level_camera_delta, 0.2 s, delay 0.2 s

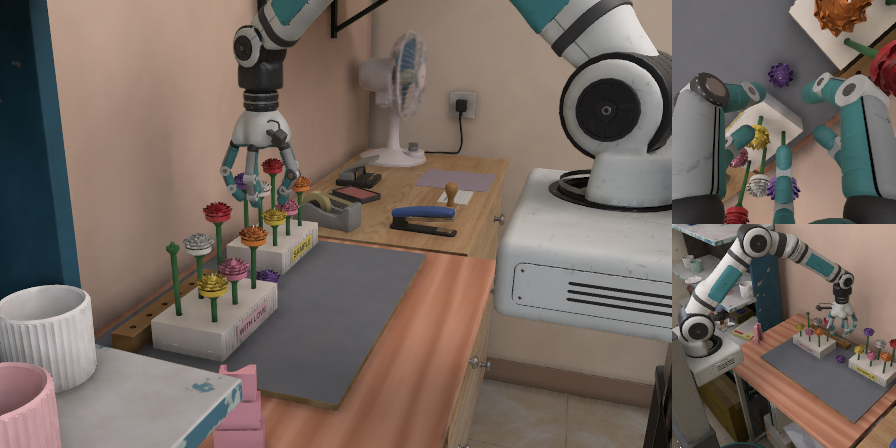R -125 329 1143, 0 100 1, -85 0 52, 63, tips 0 -40 147, 37 -12 146, 23 32 146, -23 32 146, -37 -12 147. Base. Camera 521, 0 32 95, 100 -1 0

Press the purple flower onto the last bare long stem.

R502591502500497500500t500500500i500500500m501500500r500500500l500500500 B500500500
